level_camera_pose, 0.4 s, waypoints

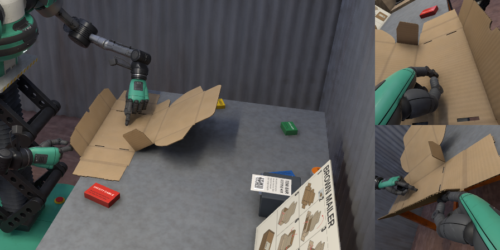R -394 920 1346, 9 19 98, 97 22 -13, 0, tips 32 78 94, 27 111 121, 5 40 64, -10 37 59, -22 37 55. L -178 940 1571, -18 98 -4, -14 1 99, 0, tips 33 -78 94, 29 -110 121, 6 -40 64, -10 -38 59, -22 -38 54. Base. Camera 1727, 2 53 85, 100 -4 0
R401730587509519598597522487000t500500500i500500500m500500500r500500500l500500500 L456735643482598496486501599000t500500500i500500500m500500500r500500500l500500500 B500500500

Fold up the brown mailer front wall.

R409726576491532594589544494000t500500501i502499501l500499501 L455740645481598505487492599000t500500501i495532505
